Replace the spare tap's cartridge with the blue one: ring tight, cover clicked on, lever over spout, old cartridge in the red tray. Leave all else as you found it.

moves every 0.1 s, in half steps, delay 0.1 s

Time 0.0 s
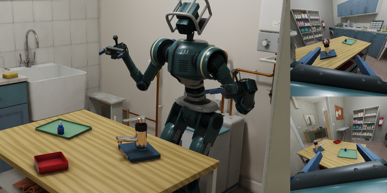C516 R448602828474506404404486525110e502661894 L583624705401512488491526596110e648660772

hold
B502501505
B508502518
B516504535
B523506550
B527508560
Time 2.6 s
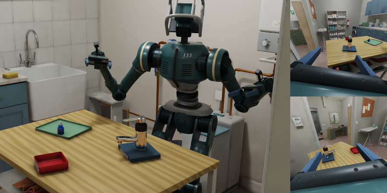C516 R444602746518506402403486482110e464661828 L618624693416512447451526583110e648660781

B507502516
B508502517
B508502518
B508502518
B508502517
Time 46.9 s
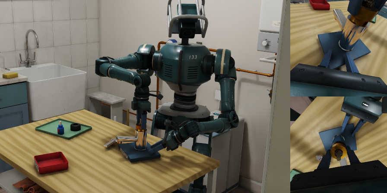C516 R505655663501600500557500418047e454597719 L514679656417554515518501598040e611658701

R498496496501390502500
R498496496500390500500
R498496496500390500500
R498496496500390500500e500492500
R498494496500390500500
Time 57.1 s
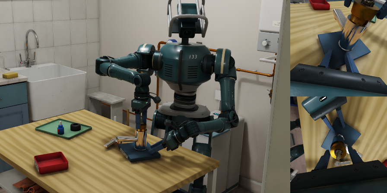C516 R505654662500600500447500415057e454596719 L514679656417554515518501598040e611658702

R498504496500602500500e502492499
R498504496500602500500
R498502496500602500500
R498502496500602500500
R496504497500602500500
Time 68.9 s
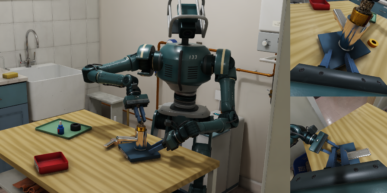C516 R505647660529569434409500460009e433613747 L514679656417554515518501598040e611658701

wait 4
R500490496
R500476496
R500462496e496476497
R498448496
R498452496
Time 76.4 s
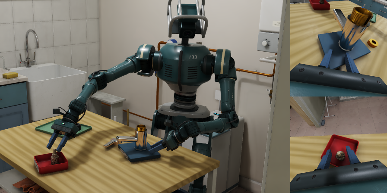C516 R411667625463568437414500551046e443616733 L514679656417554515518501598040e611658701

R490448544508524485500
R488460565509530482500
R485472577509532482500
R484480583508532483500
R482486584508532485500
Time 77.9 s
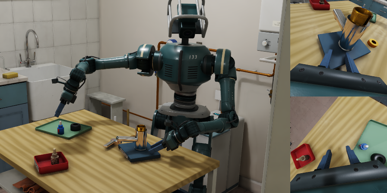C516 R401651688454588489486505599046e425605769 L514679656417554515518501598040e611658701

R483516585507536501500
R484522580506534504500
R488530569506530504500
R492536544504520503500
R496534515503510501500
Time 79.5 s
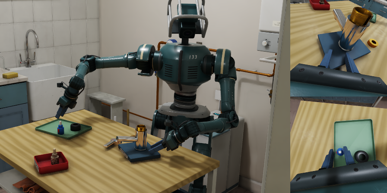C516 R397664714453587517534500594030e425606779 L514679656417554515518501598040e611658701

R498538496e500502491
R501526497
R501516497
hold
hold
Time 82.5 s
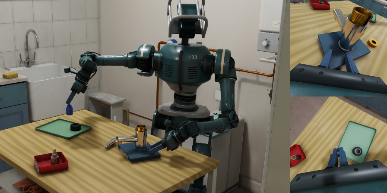C516 R413640704450586492484500599007e424601782 L514679656417554515518501598040e611658701

R556476465499464498500
R559478466502464499500
R560480463502464499500
R562484462500464500500
R562486462500462500500e499492478
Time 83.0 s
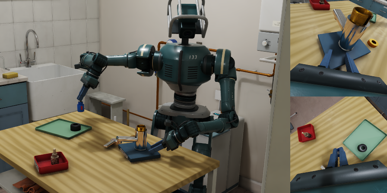C516 R428634696455587477454500589007e424601778 L514679656417554515518501598040e611658701

R563486464500462500500
R563486464502464499500
R562490462502464499500
R564492461499462498500
R564492463499462498500
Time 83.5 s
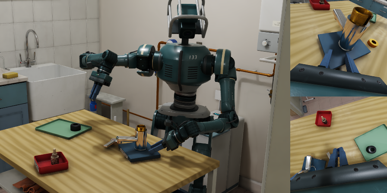C516 R447630686467587462424500565007e425600768 L514679656417554515518501598040e611658701

R565494465500464500500
R565494465500464500500
R567496464500464500500
R567498464502464499500
R565500465502462499500
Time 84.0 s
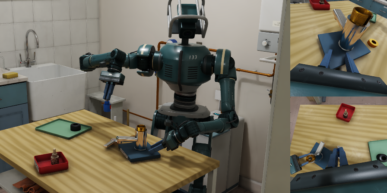C516 R466628678482587453406500535007e428601758 L514679656417554515518501598040e611658701

R565500465499462498500
R565502465500462500500
R565502465500464500500e518496458
R568504466502464499500
R566508467502464499500
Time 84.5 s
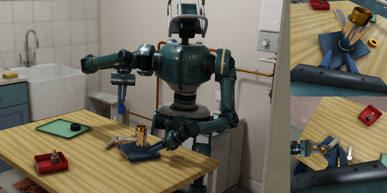C516 R484627669499587450400500501007e432601746 L514679656417554515518501598040e611657702

R566512467500462500500
R566514467499462498500
R563518470499464498500
R554528473500466500500
R541536479500470500500
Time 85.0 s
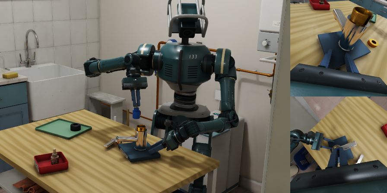C516 R501630663515587452405500470007e437603738 L514679656417554515518501598040e611657702

R523540487502482499500
R506540495
R498536496
R496528497
R498516496
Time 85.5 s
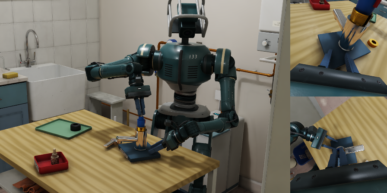C516 R505640661520587455409500459007e439609736 L514679656417554515518501598040e611657702

hold
R498504496500500500500
hold
hold
R498510496
R497520495
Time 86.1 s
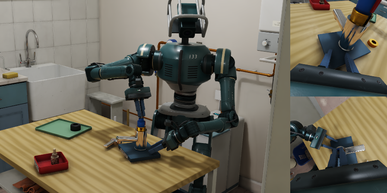C516 R505641661521587454409500459007e439609736 L514679656417554515518501598040e611657702

R497526495
R497524495
R497520495
R496518495
R496518495501500502500
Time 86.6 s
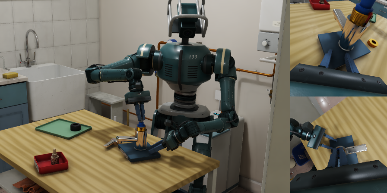C516 R505646661521587455409501459007e439611736 L514679656417554515518501598040e611657702

R497516495
R497518495
hold
hold
R496522495
R496528495
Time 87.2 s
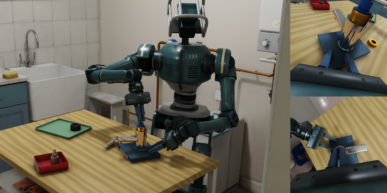C516 R505647661521586454409500459007e439612737 L514679656417554515518501598040e611657702

R496532495505500502500
R496536495
R496538495
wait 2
R496542495508502503500
R496548495
R496554495
R496558495511500504500
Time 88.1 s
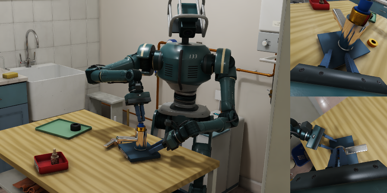C516 R505647661521586453409500459007e439612737 L514679656417554515518501598040e611657702

R496560495
hold
hold
R496532495511502504540e503496492
R496508495511502504540
R498494492505500502540
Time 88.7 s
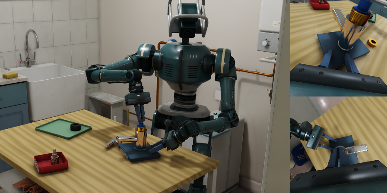C516 R505648661520587455409500459010e439611736 L514679656417554515518501598040e611658702

R500492496500500500540
R499498498500500500533
R498500496
R498486496
R499472498
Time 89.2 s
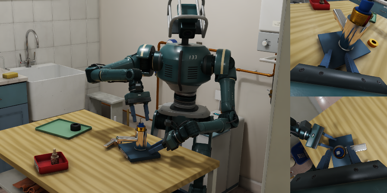C516 R505646661519588457409500460060e440610735 L514679656417554515518501598040e611658701

R496470511503492505500
R493476523505484511500
R487492535505476515500
R487508544506472517500
R486518546508470516500
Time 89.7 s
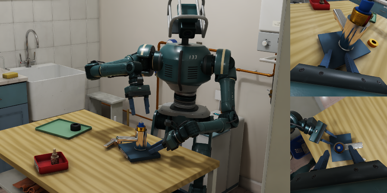C516 R503640667517591462415493447061e438606737 L514679656417554515518501598040e611658701

R486522546509470515500
R486526546509468515500
R487526544509468515500
R487528544509468515500
R487530544509468514500
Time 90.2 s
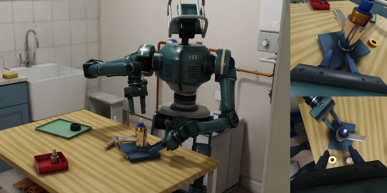C516 R500646680512595472436486424061e435606742 L514679656417554515518501598040e611658701

R487532539510468513500
R489534538510468513500
R488538536510468511500
R487540535511468510500
R490542531511468510500
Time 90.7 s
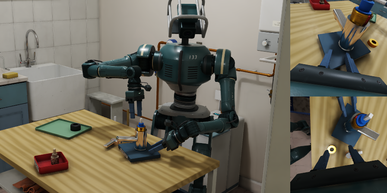C516 R497653691508598482461487409061e433607746 L514679656417554515518501598040e611658701

R491544528511468510500
R491546524512468507500
R491548519512468507500
R494548511512470507500
R496546506511472506500e507508488
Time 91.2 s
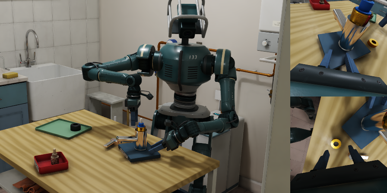C516 R495665699503600494491494401061e433610747 L514679656417554515518501598040e611658701

R497540504508480503500
R497532499503490501500
R499520498
hold
hold
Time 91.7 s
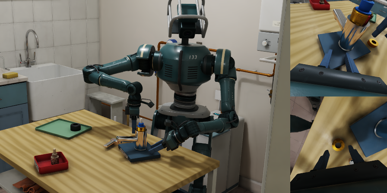C516 R495674700500600500507500400061e434613745 L514679656417554515518501598040e611658701

hold
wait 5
R499518498500496500500
R499534498500490500500
R499546498
R499548498502496499500
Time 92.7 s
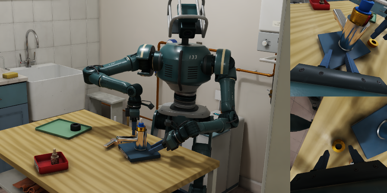C516 R495679701500600499511499401061e434615746 L514679656417554515518501598040e611658701

R499542498
R500528496500498500500
R501514497
R499506498
hold
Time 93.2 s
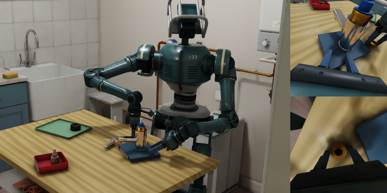C516 R495686701500600500513500401061e435618746 L514679656417554515518501598040e611658701

hold
hold
R498502496500500500460
R498502496500500500460
R499502498500500500460
R499502498500500500460
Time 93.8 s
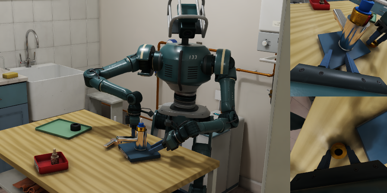C516 R495686701500600500512499401047e435618746 L514679656417554515518501598040e611658701

R499502498502500499490
R498502496502500499490
R500502496501500502490
hold
hold
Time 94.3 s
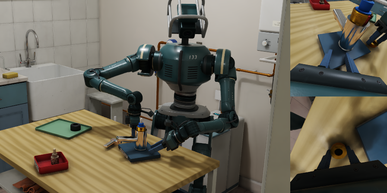C516 R495686701500600500513500401047e435618745 L514679656417554515518501598040e611658701

hold
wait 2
R498488496
R498472496
R500456496502490499500
R500446496502480499500
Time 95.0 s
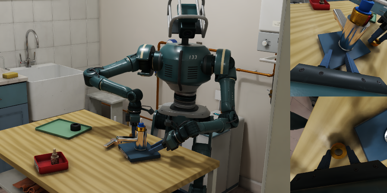C516 R495680701500600500515500401047e435616745 L514679656417554515518501598040e611658701

R502438490502470499500
R502436486502464499500
R503438479500462500500
R505438473500462500500
R507442468502464499500
